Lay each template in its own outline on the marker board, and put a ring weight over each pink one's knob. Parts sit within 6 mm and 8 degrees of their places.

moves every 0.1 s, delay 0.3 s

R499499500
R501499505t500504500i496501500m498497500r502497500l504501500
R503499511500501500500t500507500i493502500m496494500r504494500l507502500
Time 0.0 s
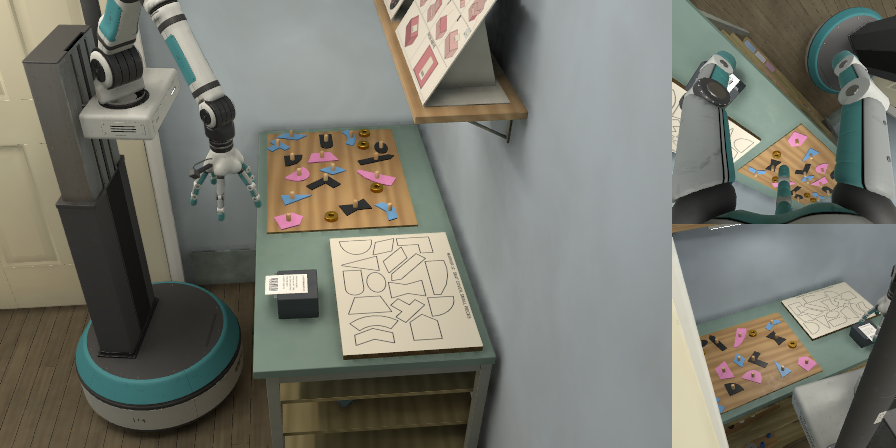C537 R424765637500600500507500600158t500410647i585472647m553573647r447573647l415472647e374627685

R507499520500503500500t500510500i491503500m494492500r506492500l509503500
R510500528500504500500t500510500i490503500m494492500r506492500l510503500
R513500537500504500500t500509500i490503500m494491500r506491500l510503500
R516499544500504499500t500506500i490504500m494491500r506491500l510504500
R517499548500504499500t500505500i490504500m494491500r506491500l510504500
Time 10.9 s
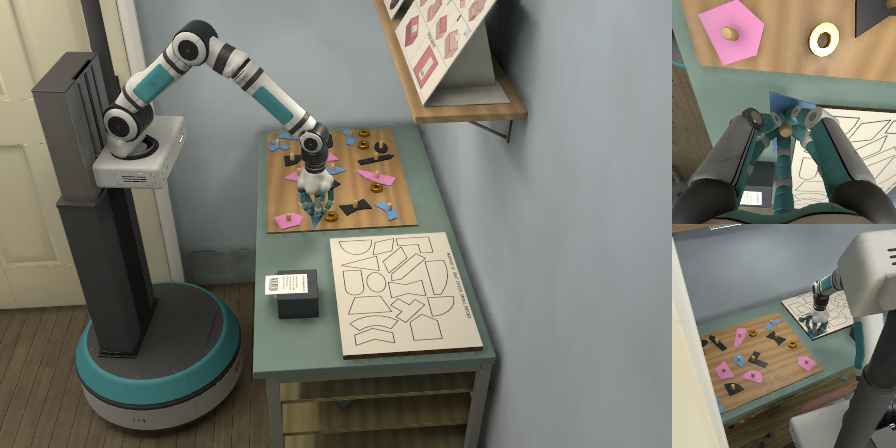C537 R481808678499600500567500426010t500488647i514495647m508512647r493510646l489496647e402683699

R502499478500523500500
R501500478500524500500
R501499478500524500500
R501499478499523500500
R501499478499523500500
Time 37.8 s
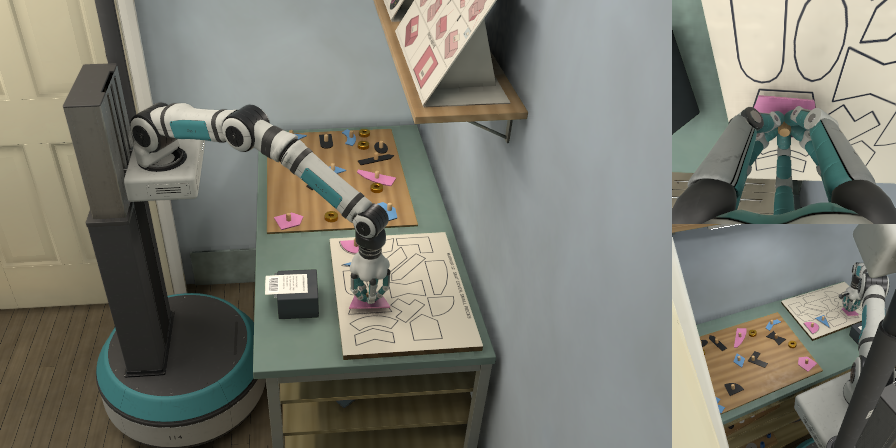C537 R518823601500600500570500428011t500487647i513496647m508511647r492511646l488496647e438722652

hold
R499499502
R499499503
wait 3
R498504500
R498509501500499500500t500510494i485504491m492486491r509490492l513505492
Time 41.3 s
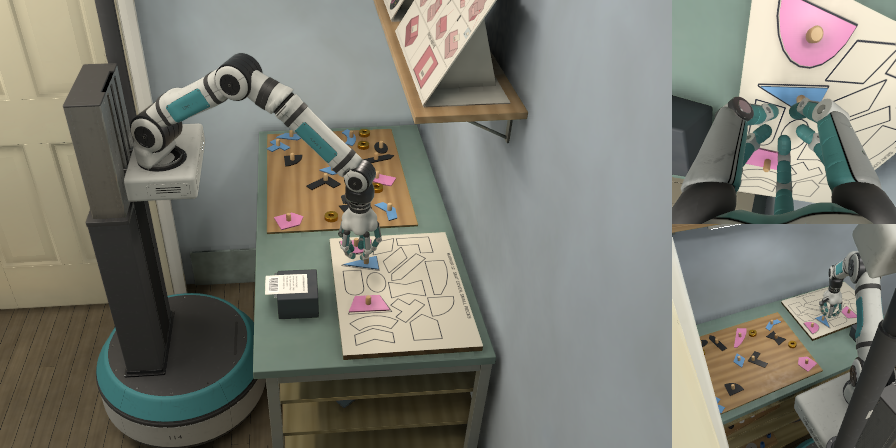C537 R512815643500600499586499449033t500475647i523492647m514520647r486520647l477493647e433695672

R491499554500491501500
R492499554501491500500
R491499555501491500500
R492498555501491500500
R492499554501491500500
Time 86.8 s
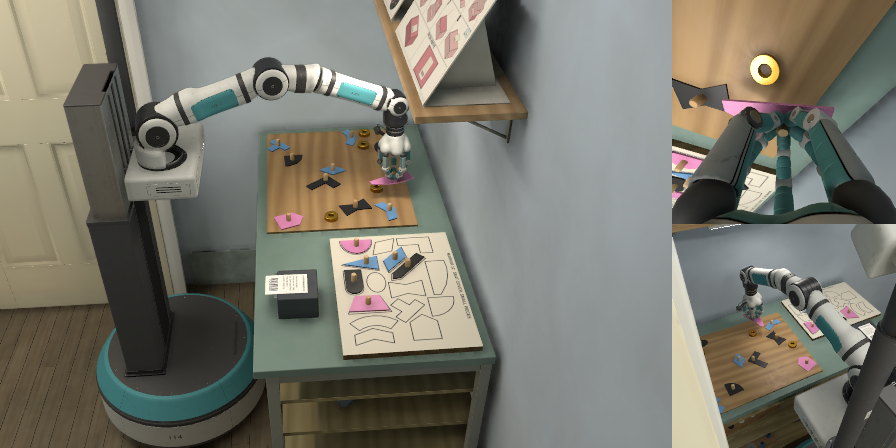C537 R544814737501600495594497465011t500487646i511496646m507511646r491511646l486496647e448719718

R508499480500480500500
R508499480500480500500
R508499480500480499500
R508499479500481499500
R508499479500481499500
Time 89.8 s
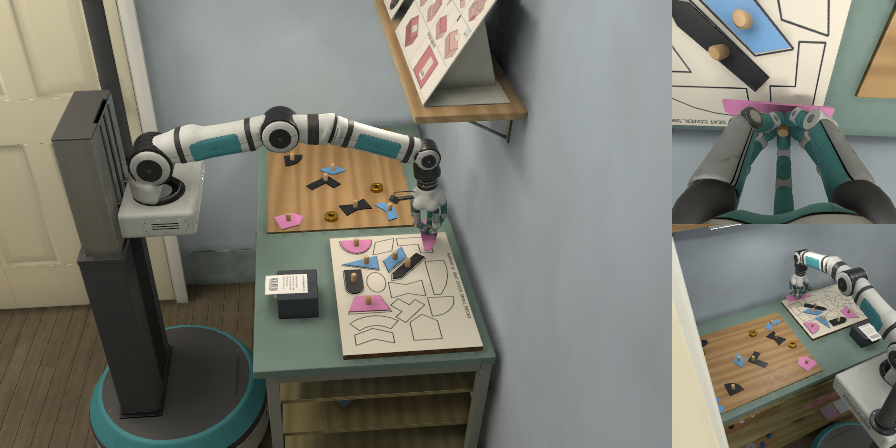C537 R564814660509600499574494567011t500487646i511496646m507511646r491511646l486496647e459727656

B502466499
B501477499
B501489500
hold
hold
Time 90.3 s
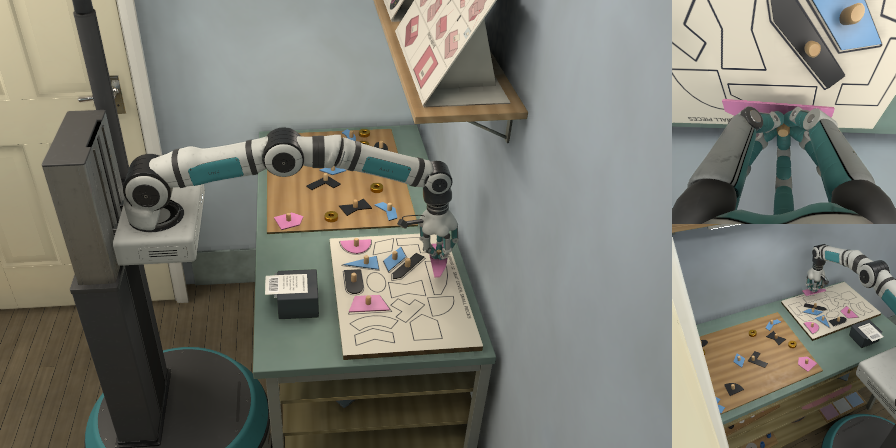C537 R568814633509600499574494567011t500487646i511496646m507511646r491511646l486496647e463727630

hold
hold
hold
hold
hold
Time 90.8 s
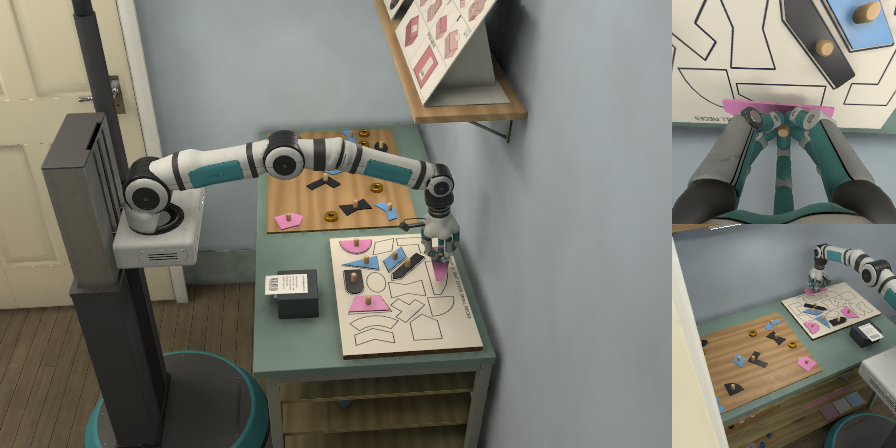C537 R568814632509600499574494567011t500487646i511496646m507511646r491511646l486496647e463727627

hold
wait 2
R499505500
R498512500500499500500
R498520500500498500500
R499522501500497500500t499512493i482504488m490485489l520506487
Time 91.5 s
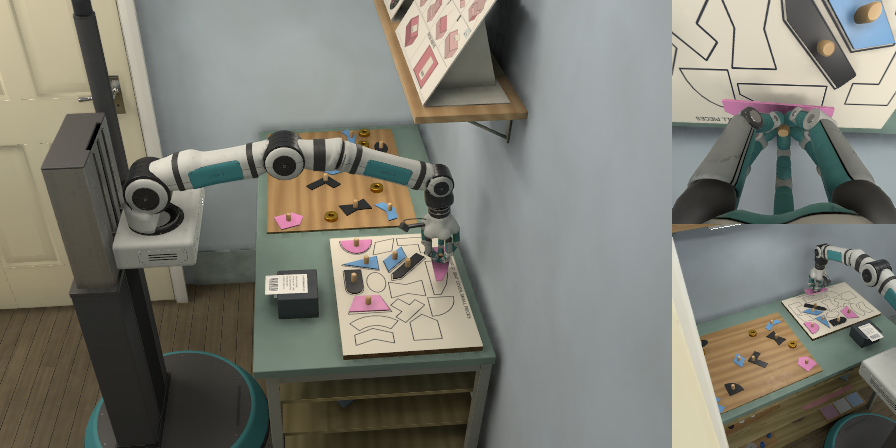C537 R569814631509600499574494567011t500487646i511496646m507511646r491511646l486496647e463728627

R499521501500497500500
R499516500t499509495i487503492m493489493r508489492l515505491
R498509500t500503499i495501498m497496498r503496498l505502498
R498504499t500499500i501500500m500501500r499500500l499500500
Rr499500500
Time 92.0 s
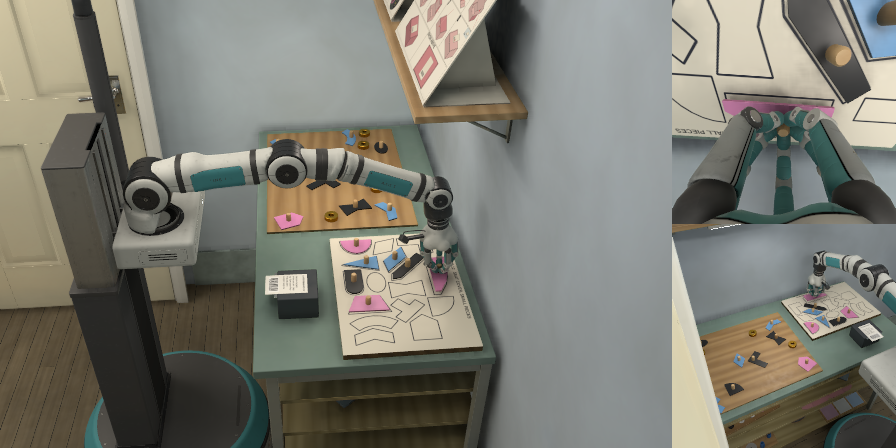C537 R568825632509600499571495570011t500487646i511496646m507510646r491511646l487496647e464734627

Rt500499499m500500499r500500499
Ri501500499m500500499r500500499l500499499
R499500499t500497500i503499500m502502500r498502500l498499500
Rt500492501i508497500m505506500r496506500l493497500
Rt500490500i510497500m507509500r494509500l491497499
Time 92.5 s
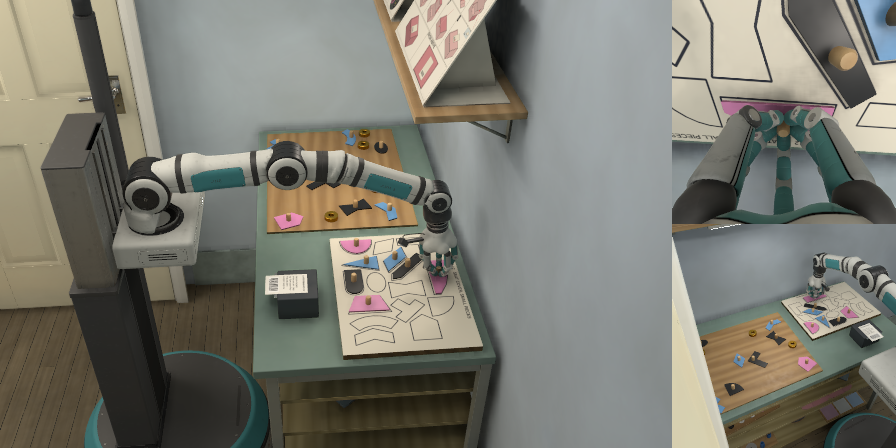C537 R568827632509600499571494570015t500485646i513496647m508512647r490513647l485496647e465735627

Rt500493500m505506500r496506500l493498499
Rr498502500l497499500
R499497500
R498490500
R498482499
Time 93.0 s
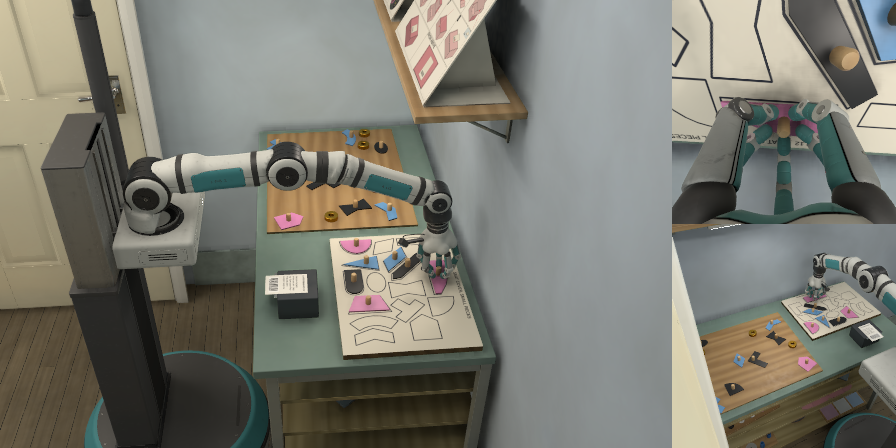C537 R568827632509600499571494570033t500476646i522493646m514520646r485520646l477493646e465736627

R499477499
R498477500
R494481506
R490485512
R485492520500500501500
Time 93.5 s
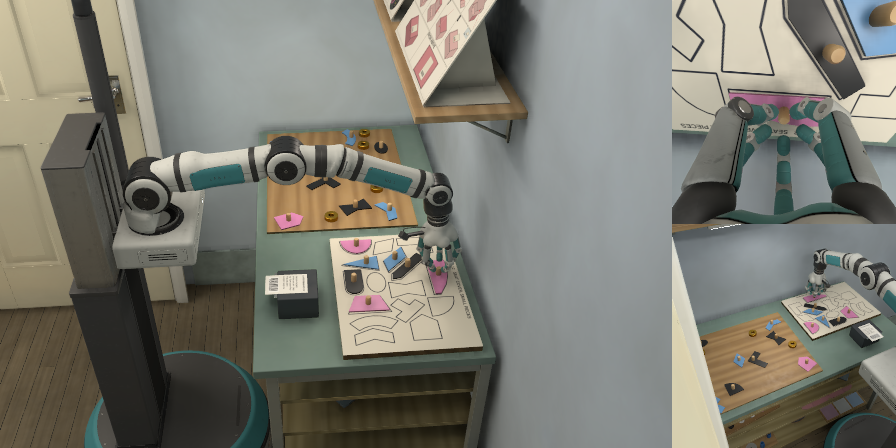C537 R568820632509600499571494570033t500476646i524492646m514520646r485520646l477493647e464732627

R481496528
R476499536
R472498542500500501500
R470499544501500502500
R470499544
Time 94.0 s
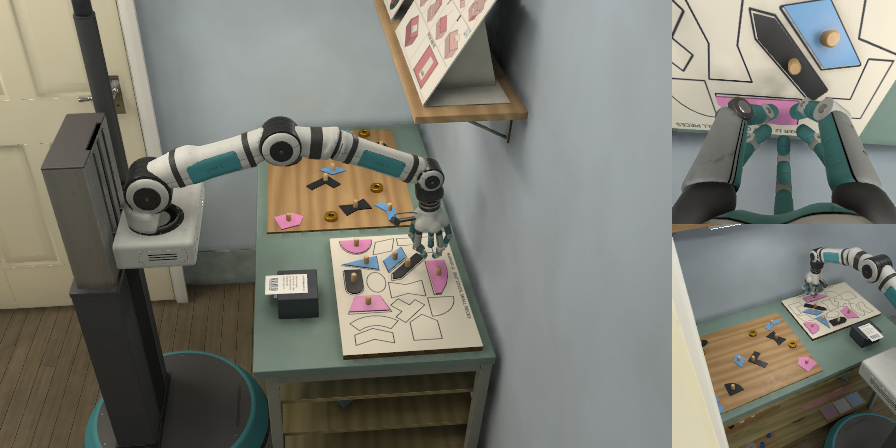C537 R562815643508600499572495570033t500476646i524492646m514520646r485520646l477493647e461720631

R470499544500500502500
R470499544
R470499544
R471498544501500501500
R471499544501500502500
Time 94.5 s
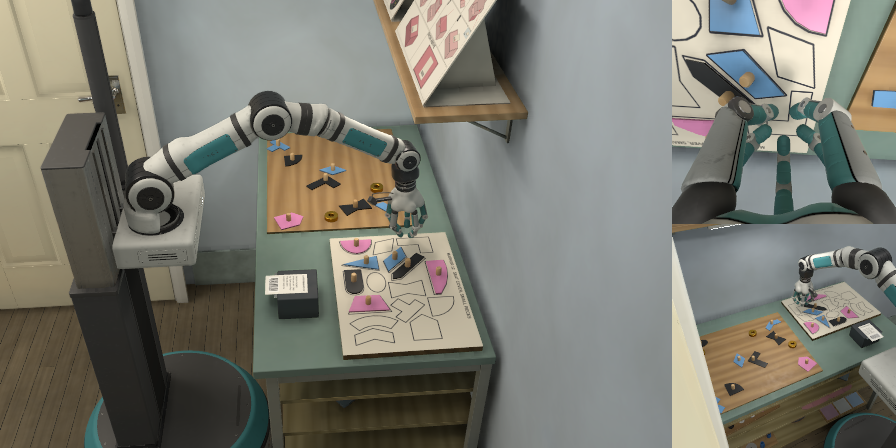C537 R546815667506600499572497570033t500476646i524493646m514520646r485520646l477493647e454708642

R470500543
R470499543501500502500
R470498544
R471499544
R471499543500500501500
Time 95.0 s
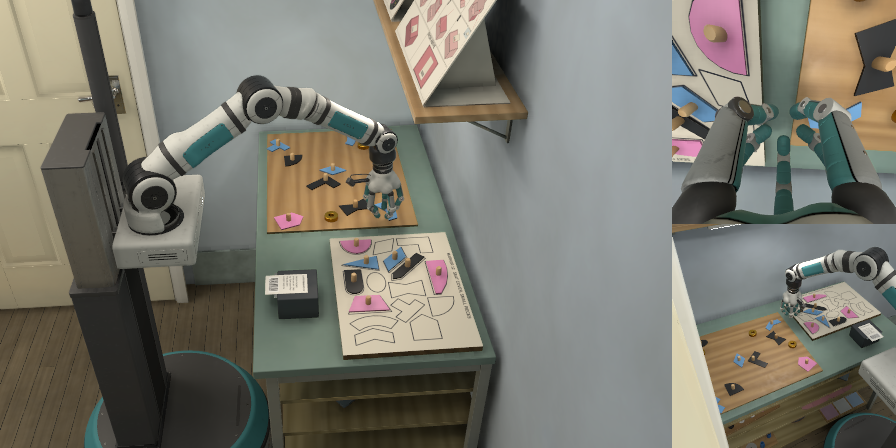C537 R530815691504600499572498570033t500476646i524493646m514520646r485520646l477493647e447703653

R474499537500500502500
R479499530
R484501522501500501500
R489503516
R494502508
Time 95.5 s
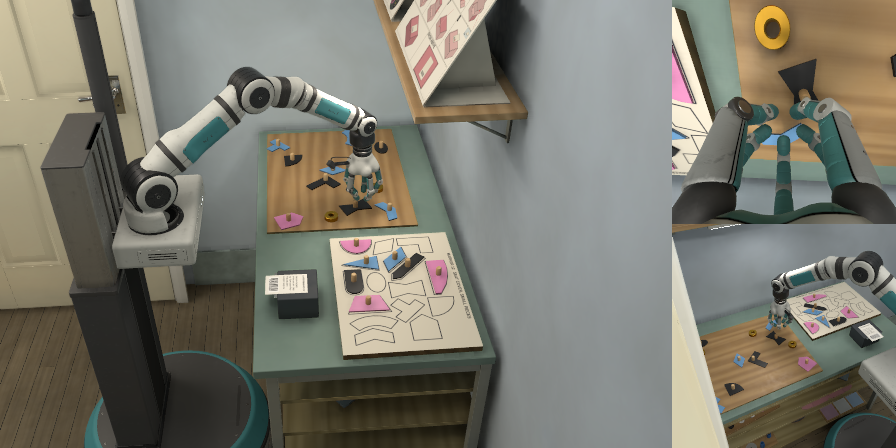C537 R516815713501600499572500570033t500476646i524493646m514520646r485520646l477493647e441702664

hold
R499498499
hold
hold
hold
hold
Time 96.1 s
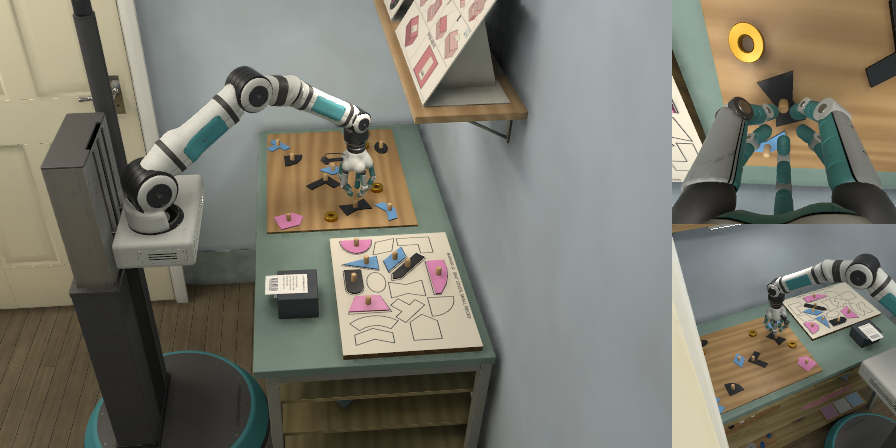C537 R512816719501600500572500570033t500476646i524493646m514520646r485520646l477493647e439703667

hold
R499508498500499500500
R499518498t500501500i499500500m499499500r501500500l502501500
R499524498t500505500i496501500m497496500r503497500l505502500
R499523498
R499517499t500505500i496501500m497496500r502497500l506501499
R499511499t500505500i496501500m497496500r503496500l506501500
R499504499t500505500i496501500m497496500l505501500
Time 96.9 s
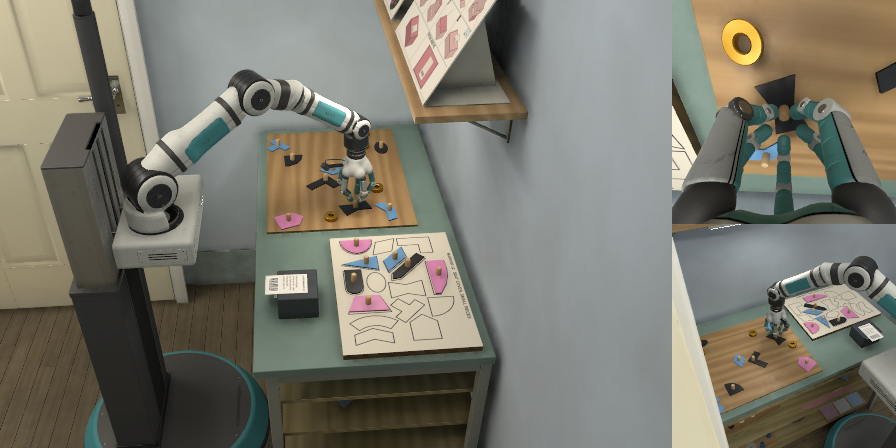C537 R512823719500600500571500570031t500477647i523493646m514519647r486519646l478493647e441706668

Rt500505500i496501500m497496500r503496500l505502500
Rt500505500i496502500m497496500r503496500l505502500
Rt500505500i496502500m497495500r503496500l505502500
Rt500500499i496502500m500499499r503496500l501500499
Rt500501499i499500499m498497498r501499499l503501498
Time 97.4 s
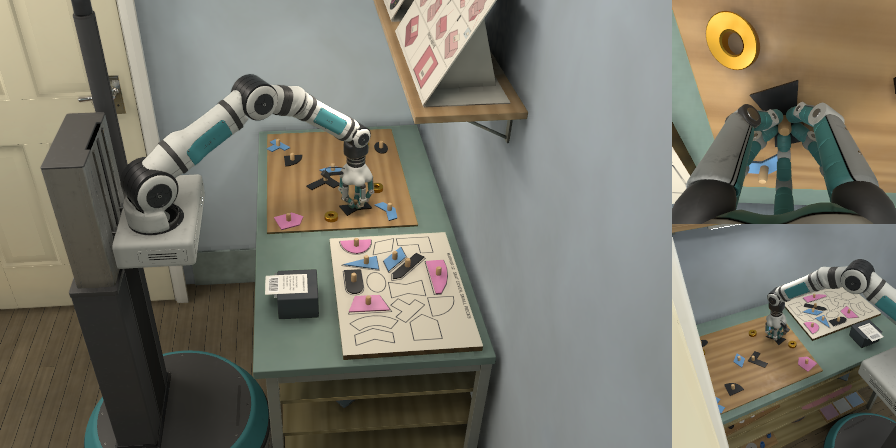C537 R512829719501600500571500570017t500485647i517494646m510513647r490514647l486495647e442709669

R499498499t500514492i483505490m488483488r510486489l519506488
R499489499t500524485i471509478m480473477r517476478l531510477
R499479498t500524485i471510478m480473476r517476478l531510476
R502473492500501500500t500520487i475508481m483476479r515479482l527508480
R504472484500502500500t500517489i478507484m485478482r514481485l524507483
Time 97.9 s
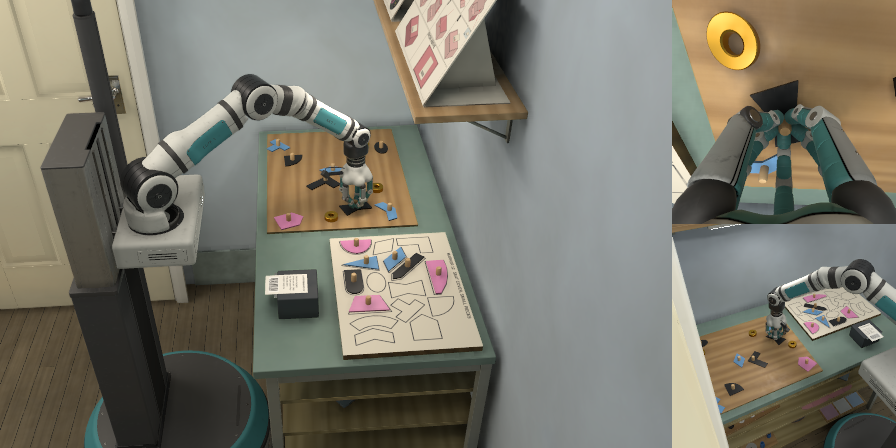C537 R512829719500600500571500570012t500487647i514495646m509512647r492511646l488496647e442709669

R507476475500503500500t500516490i479507485m486479483r513483486l523507484
R510483467500504500500t500515491i480507487m486480485r512484487l521506486
R513491457500505500500i481506488m487481486r511484488
R515496450500505500500t500514492i482506488r511485488l520506487
R516499447500505500500m488481486r510485489
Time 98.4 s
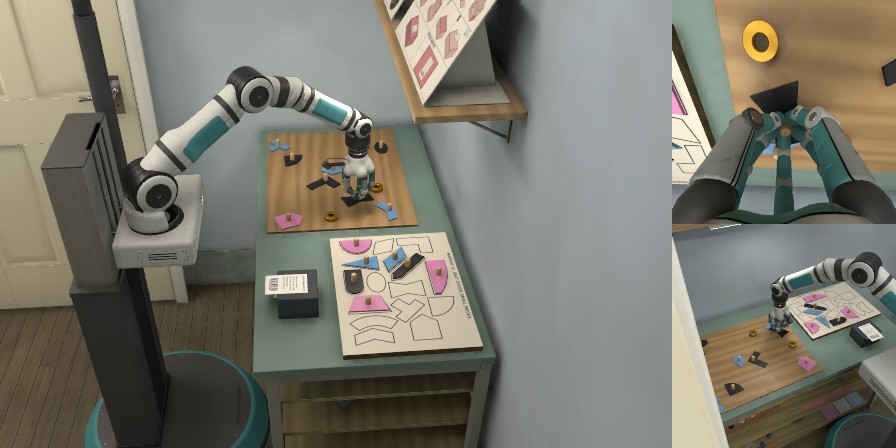C537 R514817713501600500573500568010t500488646i513496646m508512647r493510646l489497646e440701664

R516499447500506500500i483506488m488482487l519505488
R516499447500506500500
R516499447500505500500t500513492i483506489r510486490
R517499447500505500500
R517498447499505500500
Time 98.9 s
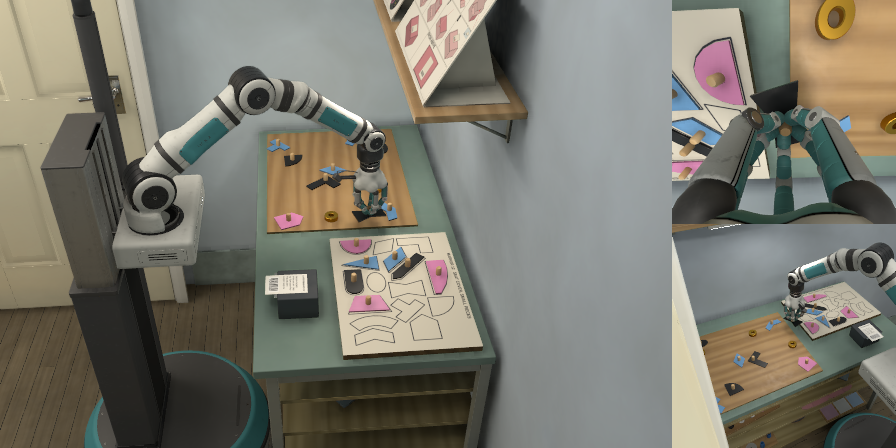C537 R522815687500600500579499561010t500488647i513496646m508512647r492510646l489497647e443696652

R516499448499505500500
R516499448500505500500
R516499447500505500500
R516499447500505500500
R516499447499506499500
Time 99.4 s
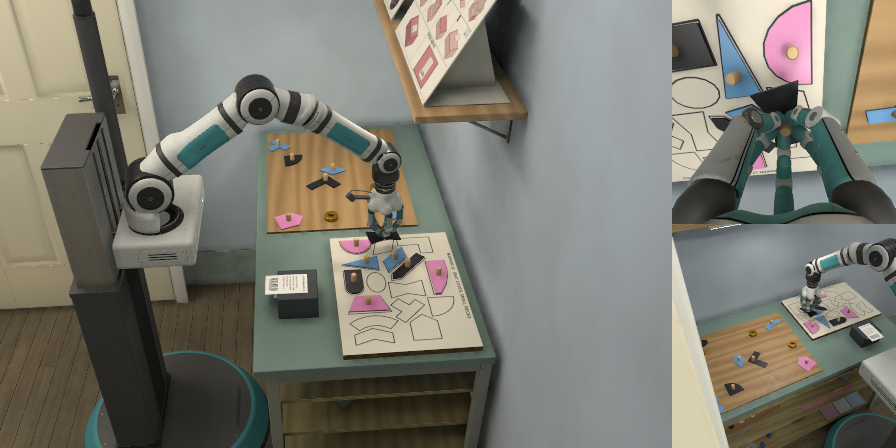C537 R531815659500600500585500553011t500488646i513496646m508512647r492510646l489496647e448696639

R516499448499506499500
R513499454500505500500
R511500462500504500500
R508502472500504500500
R505506481500503500500
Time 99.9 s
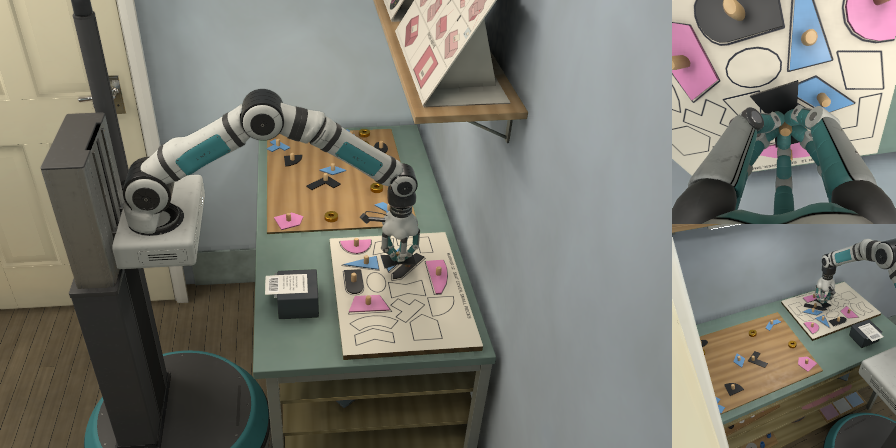C537 R541815631500600500590500544011t500488646i513496646m508512647r492510646l489496647e452700627

R503509490
R500513497
R499514499499500499500
R499512500
R499507500m489482488r510487490l518505489
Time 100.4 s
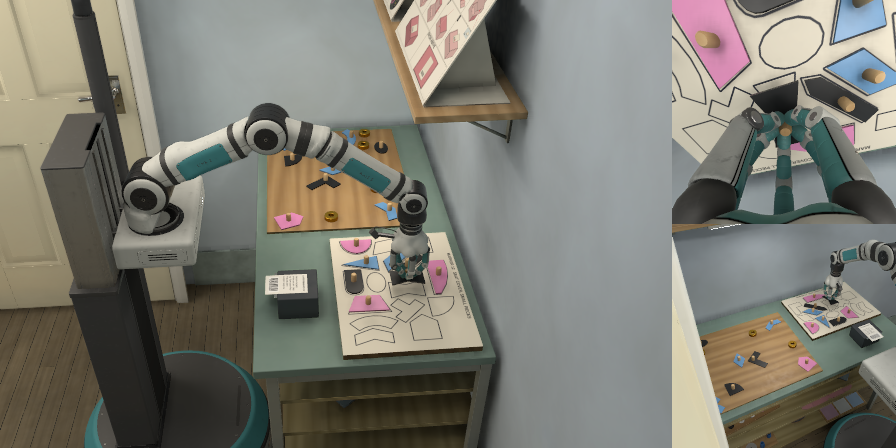C537 R545817618500600501592500539011t500488646i513496646m508512647r492510646l489496647e455706620

hold
hold
hold
hold
hold
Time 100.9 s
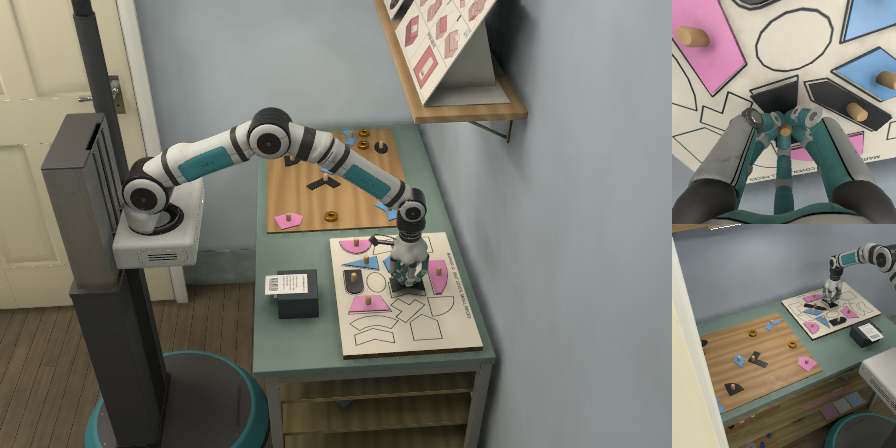C537 R545823618500600500592500539011t500488646i514496646m508512647r493511646l489496647e457708620

hold
R499505500
R499510500t500510495i487505492m492486491r507490493l514503492
R500510500t500503499i496502498m497495498r503496498l505501498
R500505499501500500500t500499500i501500500m500501500r500501500l499500500
R499501499r500501500
Rt500500499m500501499r500501499
Rt500499499i500500499m500500499r499501499l499500499
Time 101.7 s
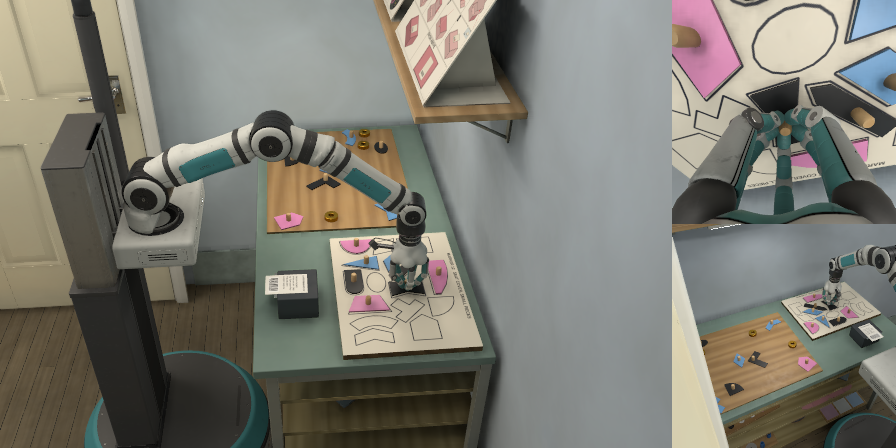C537 R545826618500600500592500539012t500487647i514495646m509512648r492511646l488496647e458710620

Rt500497500i503499500m502502500r498502500l497499500
Rt500492500i507498500m504505499r495506500l491497499
Rt500490500i511496500m506507499r494508501l489496500
Ri507498500m504505499r496506500l492497500
Rt500496500i503499500
R499497500t500499500r499501500
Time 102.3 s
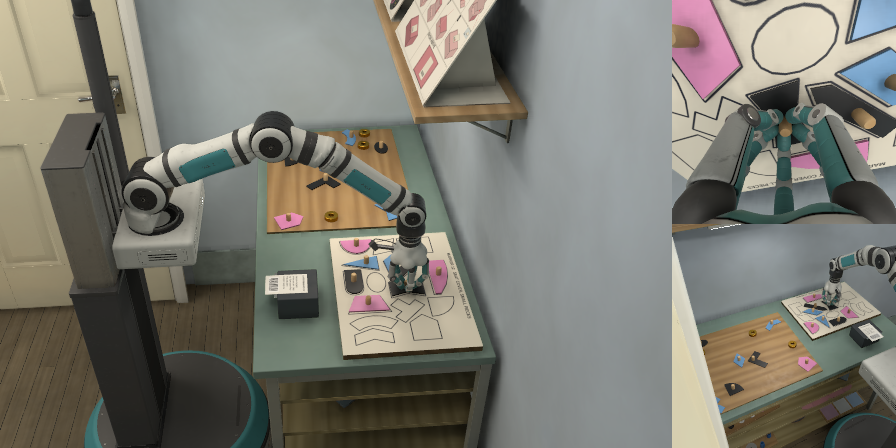C537 R545827618500600500592500539020t500483647i518494646m511515647r490514646l485495647e458710620

R499490500
R499482499
R499477499
R498478501
R495481507500499500500
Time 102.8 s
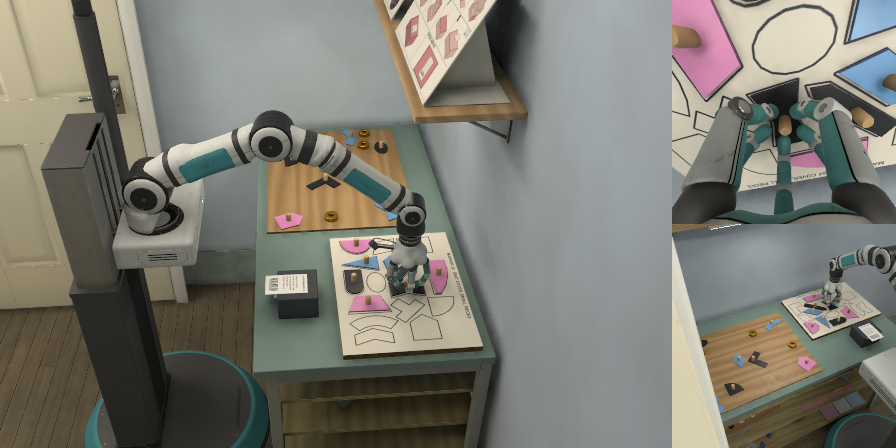C537 R545825618500600500592500539033t500475646i524492646m515520646r486520646l477492647e457709620

R491487515
R487493525500498500500
R483497533500497499500
R478499541500497499500
R475498547500497499500
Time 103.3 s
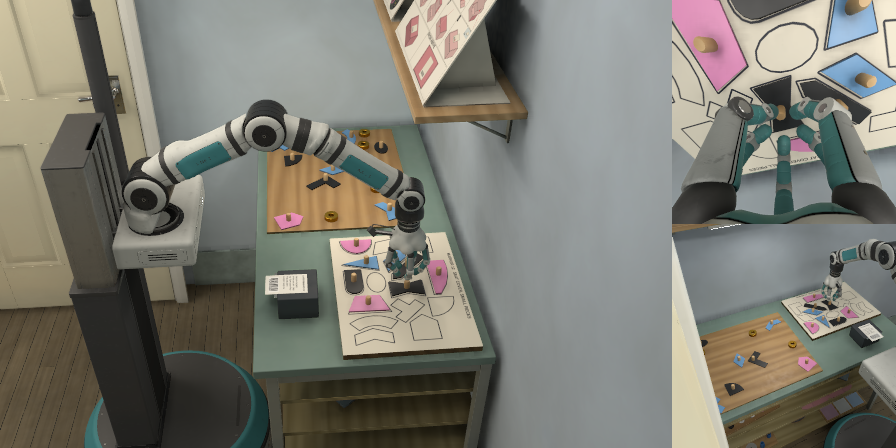C537 R543815621500600500592499540033t500475646i524492646m515520646r486520646l477492647e454703622

R474499550500497500500
R473499550500496500500
R473499550500496500500
R474498550500497499500
R474499550501497499500
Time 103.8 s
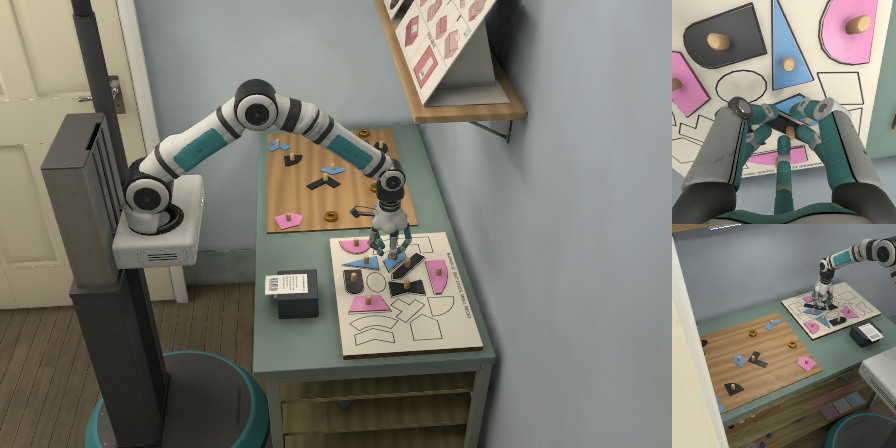C537 R532815644502600500589498545033t500475646i524492646m515520646r486520646l477492647e447694632

R474499549501497500500
R474499549500496500500
R473499550500496499500
R473499550501497499500
R473499550501497500500
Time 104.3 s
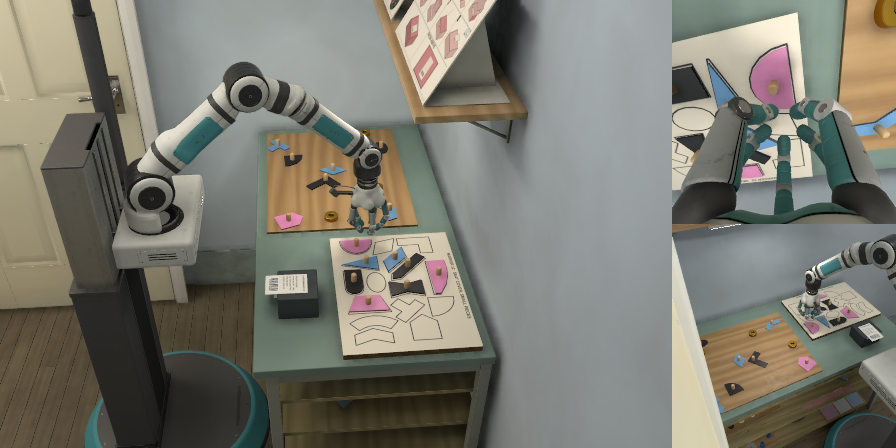C537 R518815671503600500586498550033t500475646i524492646m515520646r486520646l477492647e440689645

R474498550500496500500
R474498550500496499500
R474499549500497499500
R474499549501497500500
R474499550501497500500
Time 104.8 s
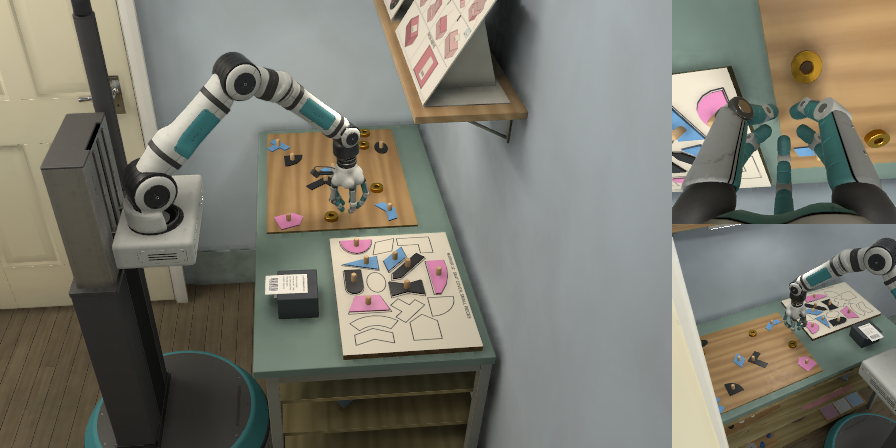C537 R504815699504600499583497556033t500475646i524492646m515520646r486520646l477492647e434688657

R473499550500496499500
R473499549500496499500
R474498549501497500500
R474498549501497500500
R474499550500497499500
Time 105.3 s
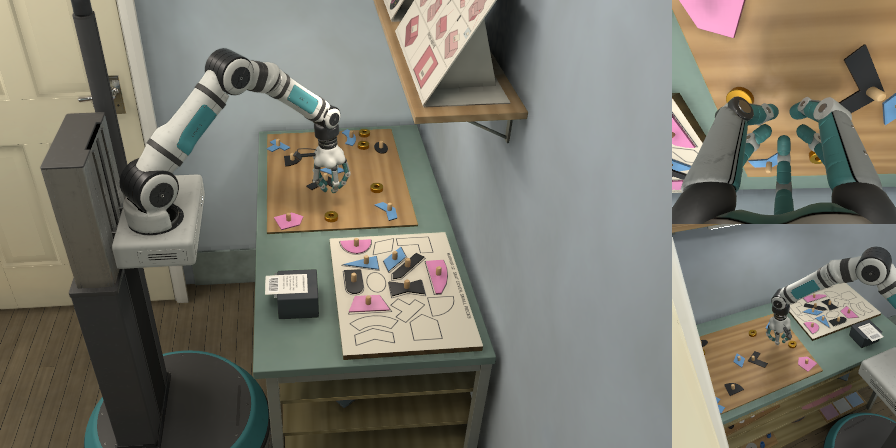C537 R490815726506600499579496561033t500475646i524492646m515520646r486520646l477492647e427691670

R473499550500496499500
R473499550500496499500
R474498549500497499500
R474498549501497500500
R474499550501497500500
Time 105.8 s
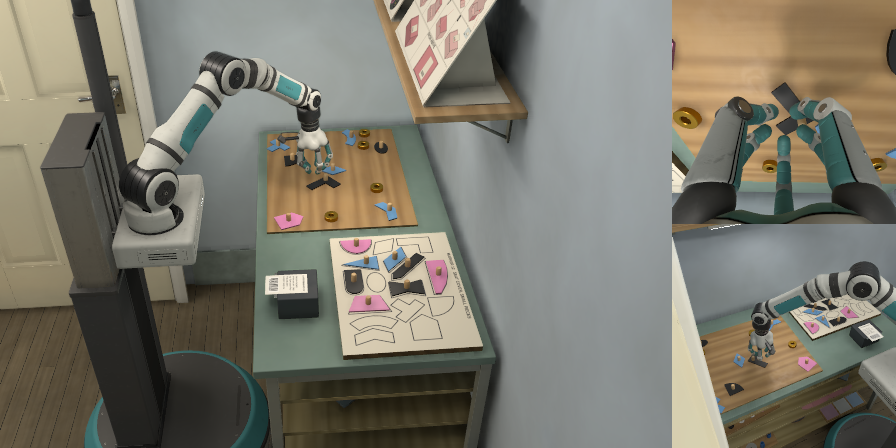C537 R476815753507600499575495566033t500475646i524492646m515520646r486520646l477492647e421699683

R475499548500496499500
R477499542500496499500
R481499533501497499500
R486501524501498499500
R490502517
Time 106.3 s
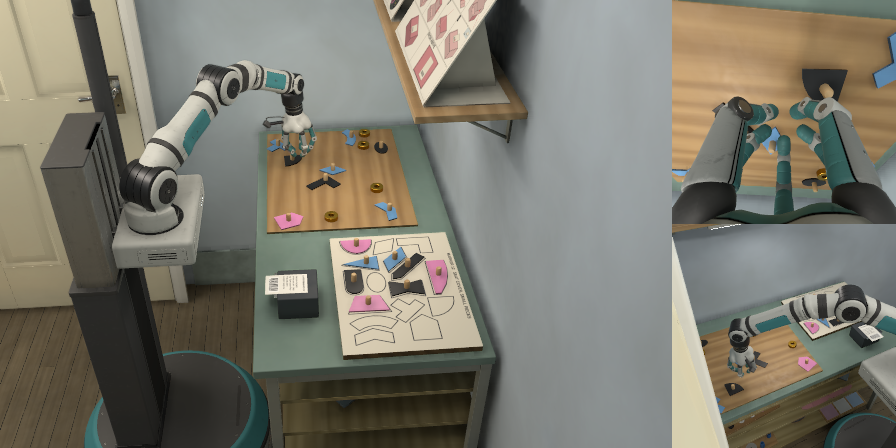C537 R463815781508600499571495570033t500475646i524492646m515520646r486520646l477492647e415714696

R495501508
R498500501
hold
hold
hold
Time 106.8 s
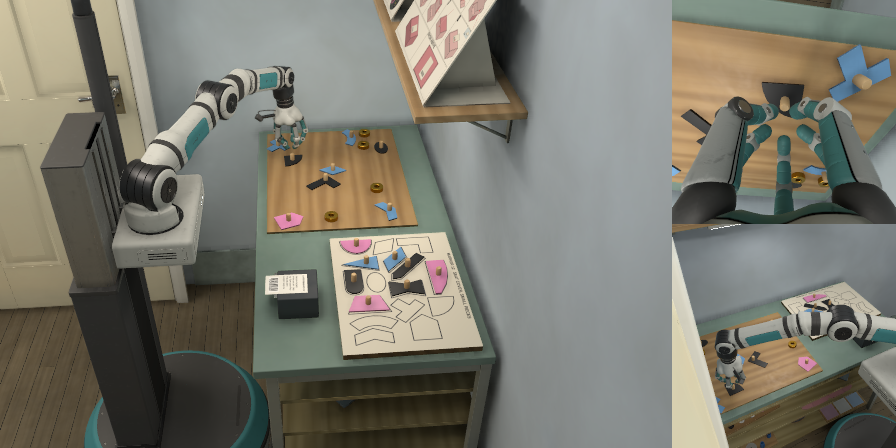C537 R456816793509600499568494573033t500475646i524492646m515520646r486520646l477492647e411728702

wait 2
R499504498500499500500
R499510498
R499517498
R499519499t500501500m499499500r500499500l502501500
R499519499t500505500i496501500m498497500r502497500l505502500
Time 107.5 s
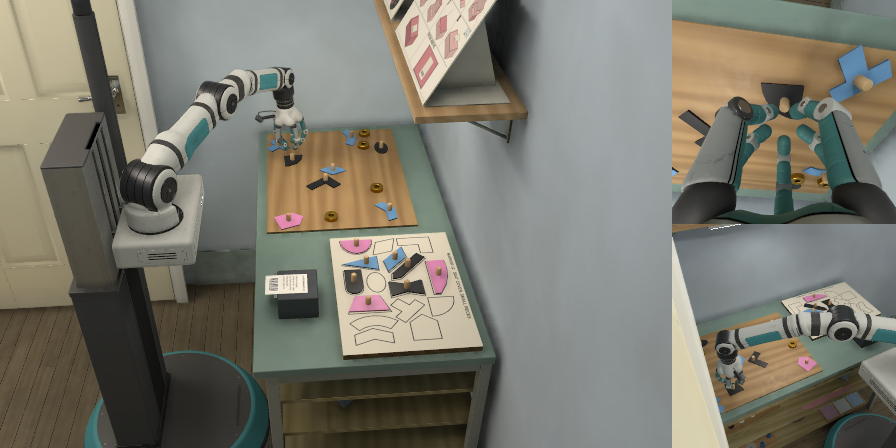C537 R456817793509600500568494573033t500475646i524492646m515520646r486520646l477492647e411728702

R499515499
R499510498t500505500m497496500r503497500l505502500
R499506498t500505500i496501500m497496500r503497500l505502500
Rt500505500i496501500r503497500l505501500
Rt500505500m497496500r503496500l505501499
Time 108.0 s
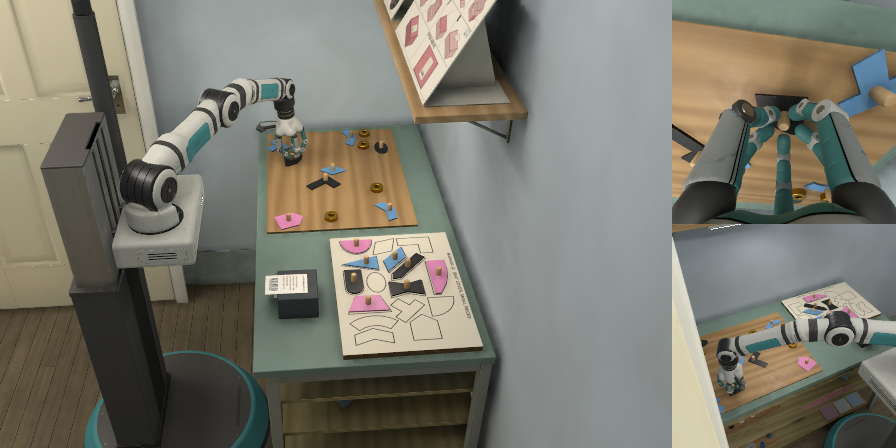C537 R456827793509600499568494573027t500480647i521493646m513518646r487517646l481494647e412734703

Rt500505500i496502500m497496500r502496500l506502499
Rt500505500i496502500m497496500r503496500l505502500
Ri496502500m500499500r503496500l501500500
Rt500500499i496501500m500500499r500500499l499500499
Rt500503498i499500499m498497498r501498498l503501498
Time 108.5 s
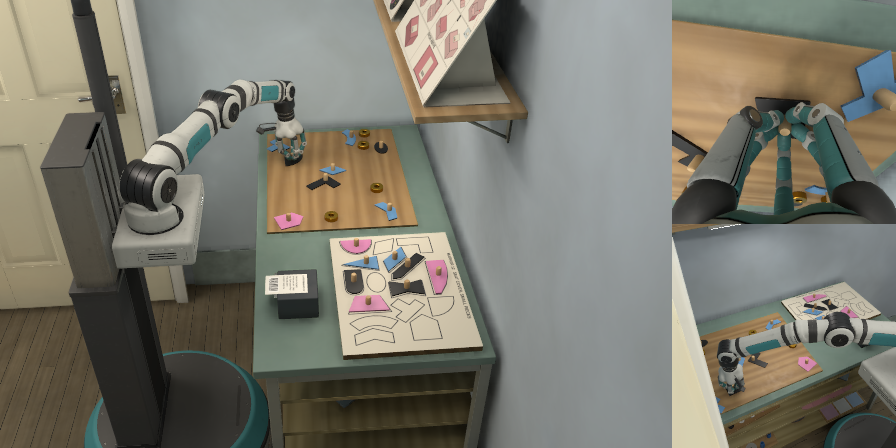C537 R456828793509600500568494573015t500486647i516495646m510513647r491513647l487496647e412735703

Rt500514492i485505490m488484489r510485489l519506489
Rt500522487i474508481m482475480r517476480l529509480
Rt500516491i481506487m486481486r513482487l522507486
R499496499t500513492i484505489m488484488r511485489l518506488
R499487499t500512493i485505491m489485490r510486491l517505490
R500478497t500511494i486504492m489486491r510487491l516505491
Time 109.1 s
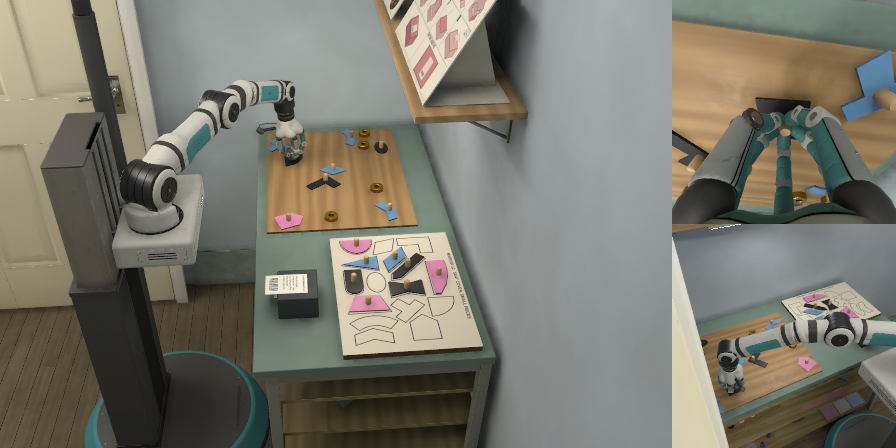C537 R456828793509600500568494573011t500489646i513496646m509512646r492511646l489497646e412736703

R503472491i487504492m489487491r509488491l515505491
R507471484i488504492r509488491
R512474475t500510494i488504493m490487491r509489492l514505491
R517481467
R522490459m490488491l514504492
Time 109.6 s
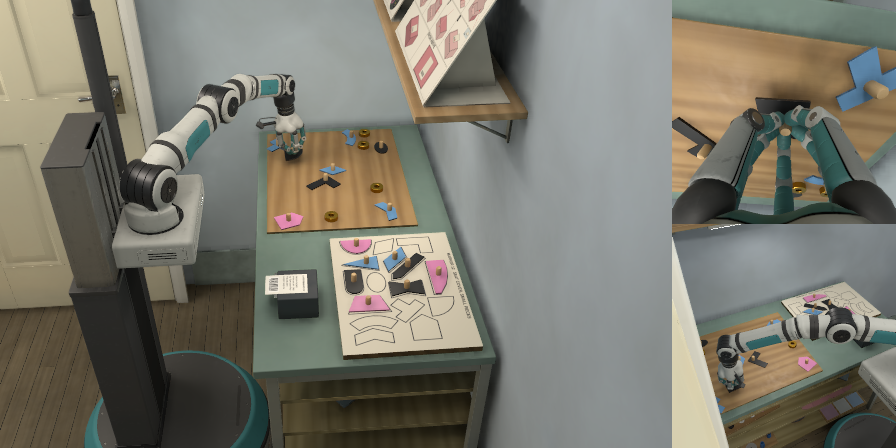C537 R457821792509600500568494573011t500488647i513496646m509512647r492511646l489497647e412729702

R526496453l513504492
R527499450500501500500
R527499449m489488491l514505491
R527499449
R527498450
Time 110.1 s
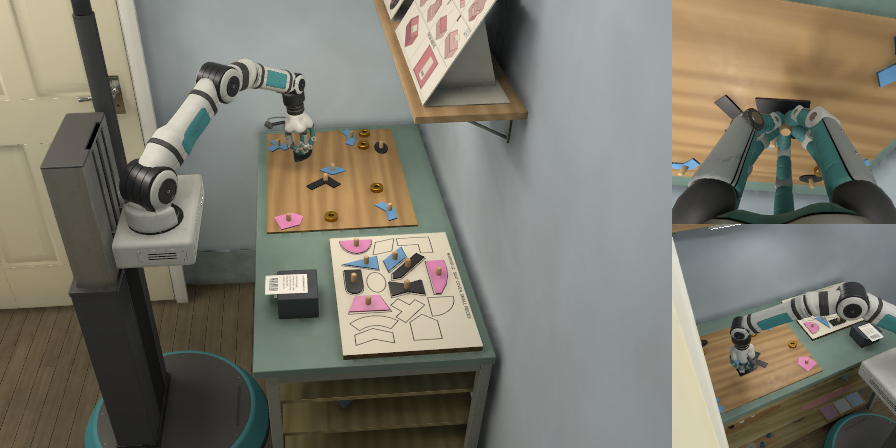C537 R468813774509600500568494573011t500488647i513496646m509512647r492511646l489496647e416708692

R527498450499501500500
R528499450
R528499450
R527498449
R527498449
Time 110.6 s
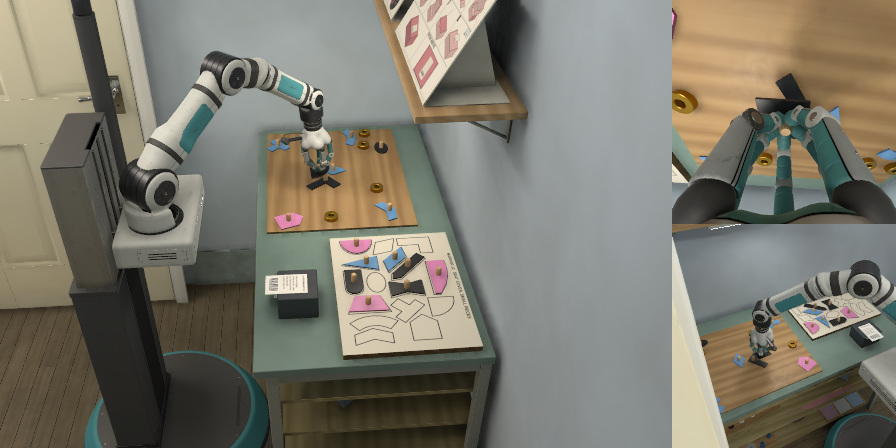C537 R483813747509600500569494572011t500488647i513496646m509512647r492511646l489497647e423696679

R527499450
R528499450
R528499450500501500500
R527499450
R527499450
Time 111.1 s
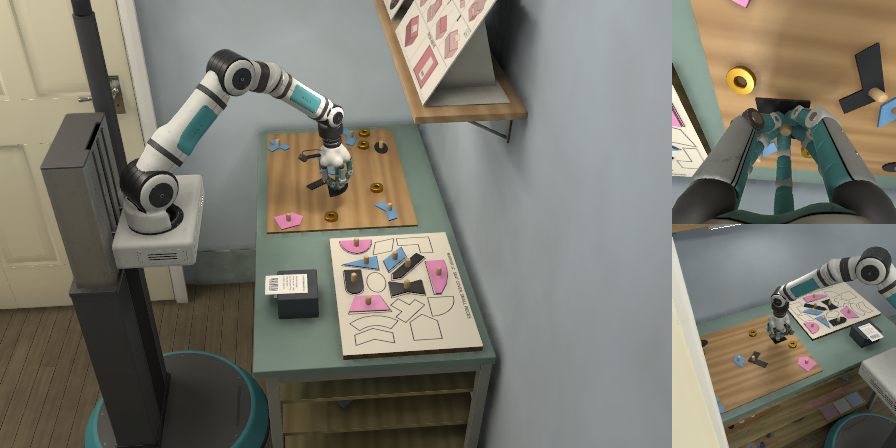C537 R498813720509600500569494572011t500488647i513496646m509512647r492511646l489497647e429691667

R527498450
R528498450
R528499450499501499500
R527499450
R527499450
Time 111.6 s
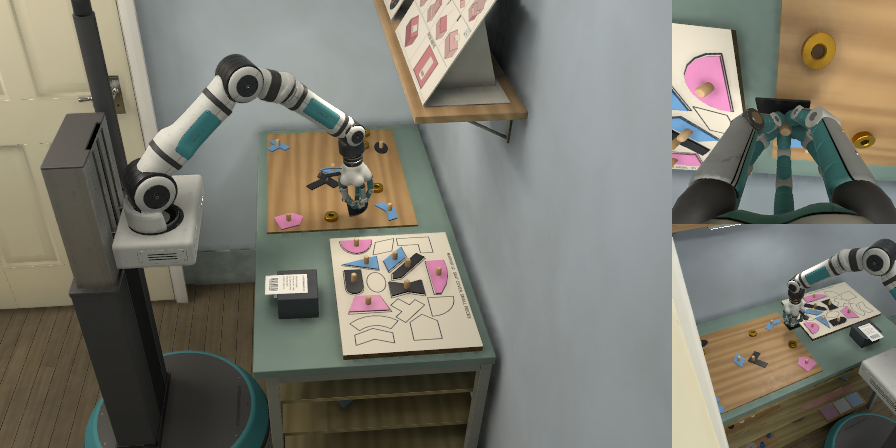C537 R513814694508600500570494572011t500488647i513496646m509512647r492511646l489497647e436689655

R527499450
R527499449
R528499449500501500500
R527499450
R527499451
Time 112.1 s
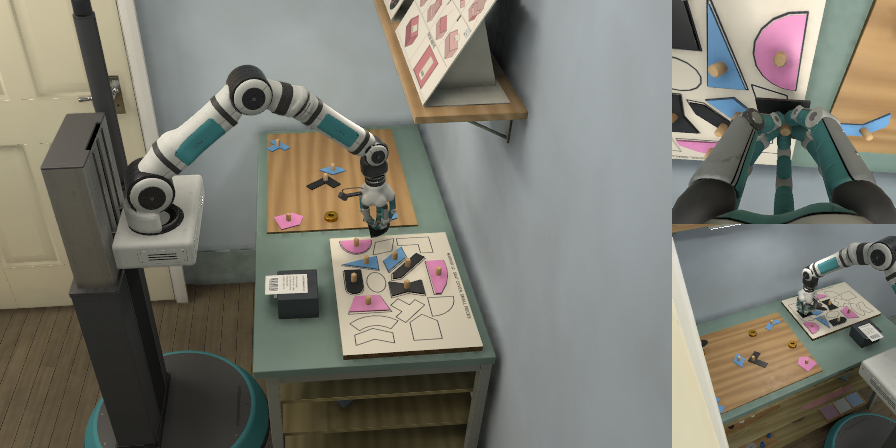C537 R529814667509600499570494571011t500488647i513496646m509512647r492511646l489497647e443692643

R527499450
R528499449
R528499450
R527499450
R527499450i487505492m488487490
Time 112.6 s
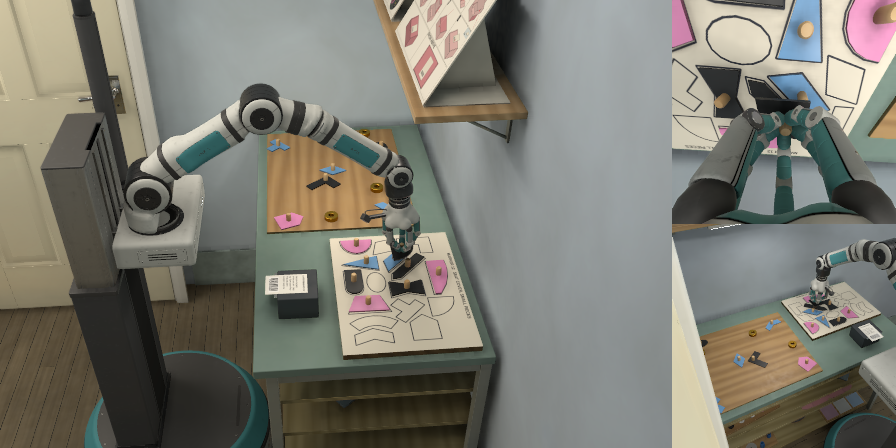C537 R544814640508600500571494570011t500488647i513496646m509512647r492511646l489497647e451699631

R526499451500501499500
R523502457
R519506464t500511494i486505491m487486489r510488491l515505491
R514512474t500512494i485505491r511487491l516505490
R510515482
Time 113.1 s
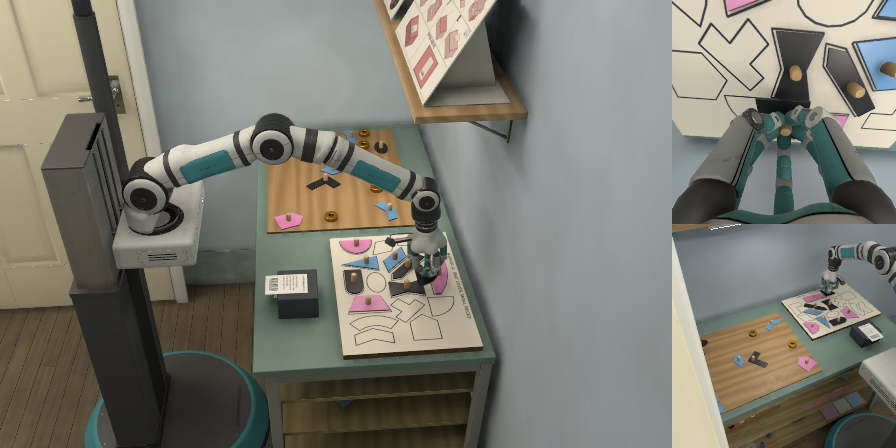C537 R559814614508600500571494570011t500488647i513496646m509512647r492511646l489497647e459713619

R505515490499501500500t500512493r511487490
R501513496
R499508500
hold
hold
